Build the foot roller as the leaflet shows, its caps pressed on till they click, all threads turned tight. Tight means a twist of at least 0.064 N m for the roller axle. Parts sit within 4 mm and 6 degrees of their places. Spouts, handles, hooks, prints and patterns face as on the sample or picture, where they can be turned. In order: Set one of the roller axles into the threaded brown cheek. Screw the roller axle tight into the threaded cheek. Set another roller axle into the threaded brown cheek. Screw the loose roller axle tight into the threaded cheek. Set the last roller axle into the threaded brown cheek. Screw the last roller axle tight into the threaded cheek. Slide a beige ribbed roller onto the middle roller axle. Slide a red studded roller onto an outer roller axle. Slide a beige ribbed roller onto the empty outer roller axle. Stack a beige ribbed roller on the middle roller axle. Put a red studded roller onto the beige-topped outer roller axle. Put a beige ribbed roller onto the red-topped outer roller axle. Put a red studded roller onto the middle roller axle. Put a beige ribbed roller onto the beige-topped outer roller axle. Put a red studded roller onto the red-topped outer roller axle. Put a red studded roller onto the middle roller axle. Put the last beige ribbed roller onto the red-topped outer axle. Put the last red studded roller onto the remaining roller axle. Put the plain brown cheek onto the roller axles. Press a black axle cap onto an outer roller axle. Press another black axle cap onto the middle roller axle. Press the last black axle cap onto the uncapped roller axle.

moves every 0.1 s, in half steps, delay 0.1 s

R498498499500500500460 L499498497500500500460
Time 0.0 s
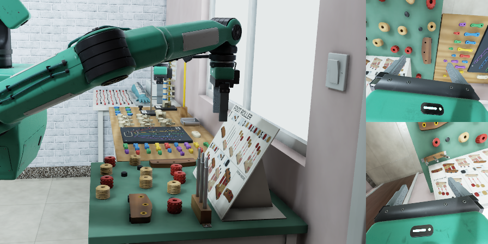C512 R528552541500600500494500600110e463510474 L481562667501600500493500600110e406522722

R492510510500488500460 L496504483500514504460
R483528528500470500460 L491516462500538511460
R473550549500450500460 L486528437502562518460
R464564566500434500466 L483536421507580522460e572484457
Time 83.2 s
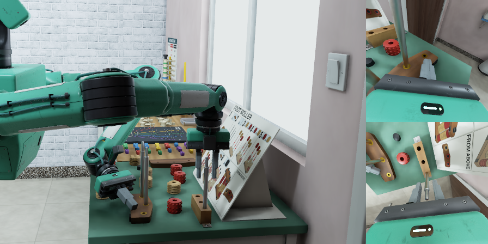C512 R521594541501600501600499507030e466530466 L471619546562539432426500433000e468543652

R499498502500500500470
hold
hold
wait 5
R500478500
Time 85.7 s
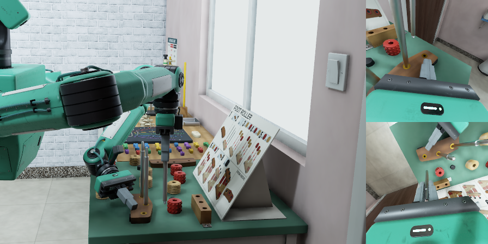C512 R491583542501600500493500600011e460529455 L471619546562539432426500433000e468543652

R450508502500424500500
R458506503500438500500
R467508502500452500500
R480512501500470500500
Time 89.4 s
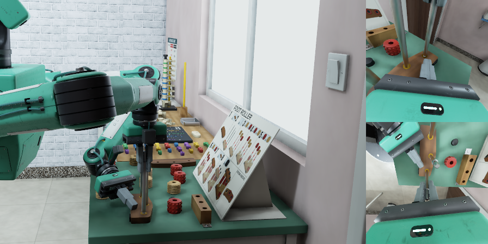C512 R478592543500600500595500530011e458529452 L471619546562539432426500433000e468543652

R498504499498614499500e500484506
R496504499500614500500
R496504499500614500500e496480505
R496504499500614500500
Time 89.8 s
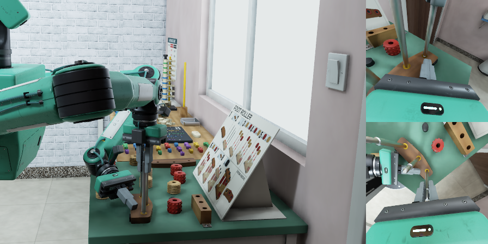C512 R478592542500600500592500461011e457526453 L471619546562539432426500433000e468543652

R498504499500614500500
R498504499500614500500
R496504500500614500500e498480510
R496504500498614499500
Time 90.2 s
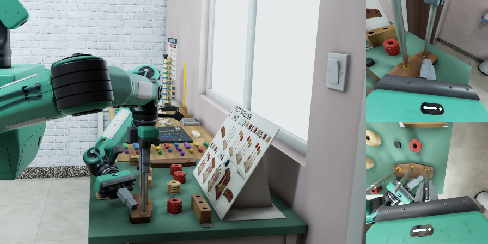C512 R478592542500600501526501403011e456522453 L471619546562539432426500433000e468543652

R496504500498614499500
R497504501500614500500e498482510
R497506501500614500500
R497504501500614500500
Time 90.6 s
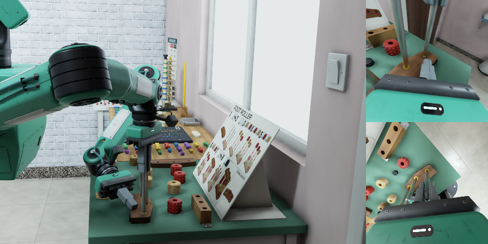C512 R478592542500600501448501415011e455518454 L471619546562539432426500433000e468543652

R496504500500610500500e496480509
R496504500498592499500
R497504501498568499500
R497504501500538500500
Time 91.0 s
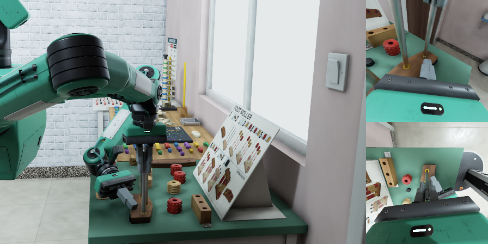C512 R478592542501600501407501463011e454513456 L471619546562539432426500433000e468543652

hold
hold
R499498502
hold
hold
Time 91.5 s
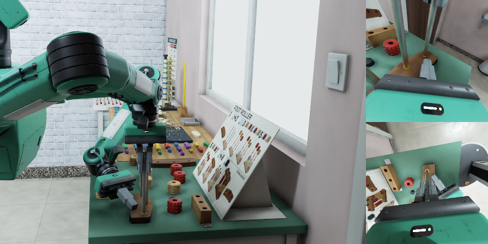C512 R478592542501600500402501479011e454512456 L471619546562539432426500433000e468543652

hold
R497502501500478500510
R497504501500452500500
R497504501500420500500
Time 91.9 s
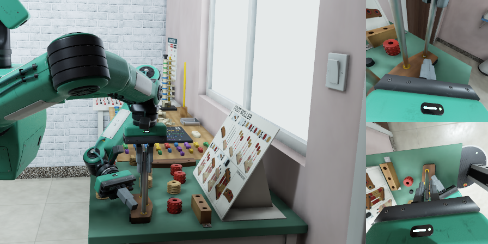C512 R478592542500600500405500469021e454513456 L471619546562539432426500433000e468543652

R497500501500398500500
R498500499498388499500e506518496
R499500502500386500500
R499500502500386500500
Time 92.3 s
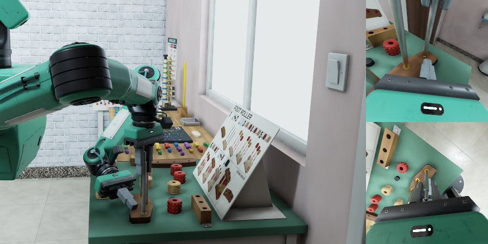C512 R478592542501600500449500414021e455517455 L471619546562539432426500433000e468543652

R500500500500386500500e506522496
R498500499500386500500
R497498501500388500500
R499500502500386500500e506520500
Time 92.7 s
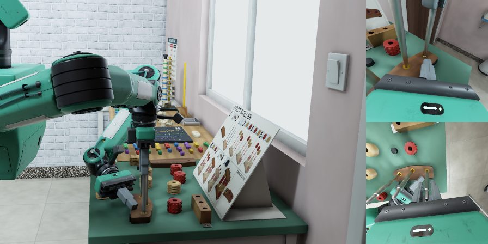C512 R478593542500600500528500404021e456521453 L471619546562539432426500433000e468543652

R500498500500386500500
R500498500498386499500
R500500500498386499500e504514500
R499500502499386502500
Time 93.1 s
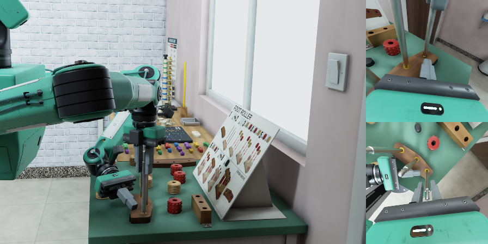C512 R478592542501600500585499447021e457526453 L471619546562539432426500433000e468543652

R497498501499386502500
R498500499500386500500e503514499
R500500500500384500500
R499500502500386500500
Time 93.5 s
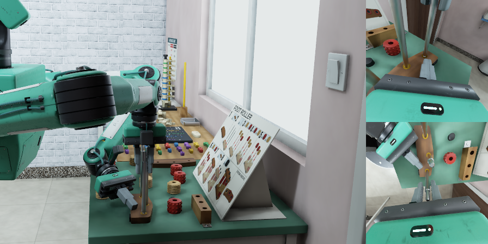C512 R478593542501600500593499536021e458528452 L471619546562539432426500433000e468543652

R499498502499386502500
R497498501499384502500e504512501
R497500501500386500500
R499498502500386500500
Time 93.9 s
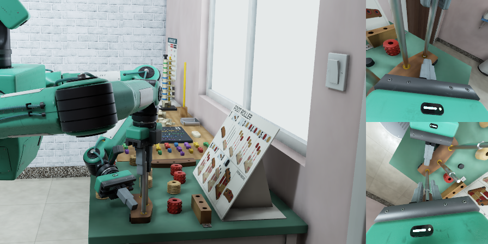C512 R478593542500600500537500593021e458532452 L471619546562539432426500433000e468543652

R500498500500386500500e504514501
R500500500500386500500
R500500500498388499500
R497500501498408499500e504510501
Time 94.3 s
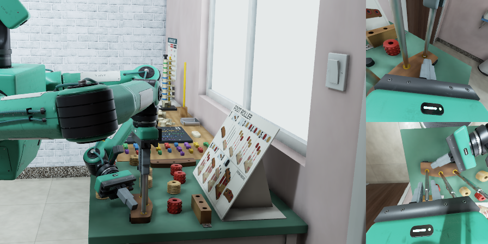C512 R478592542500600501467500594021e459534452 L471619546562539432426500433000e468543652

R497500501500436500479
R499498502500486500500
R500498500500532500500
R499498502500572500500e499490502
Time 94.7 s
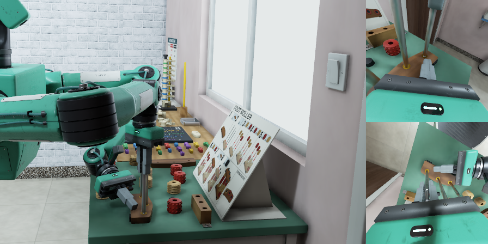C512 R478593542500600500432500573011e459536451 L471619546562539432426500433000e468543652

R497498501500596500500
R497498501500606500500
R497498501500606500500e499484504
R499498502500606500500
